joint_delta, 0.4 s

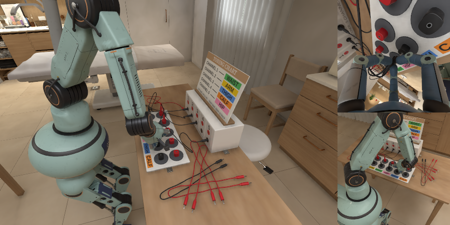R joints 43 28 131 64 48 82, 313 -117 64, 30 54 -79, -95 14 -26, 11, tips 0 -12 132, 13 6 131, -11 7 132. Torso joints 272. Base. Camera 232 -704 612, 18 80 -57, 97 -24 -2

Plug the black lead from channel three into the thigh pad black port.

R489508511525486478489t500504497i501500500m504495497 B500500500
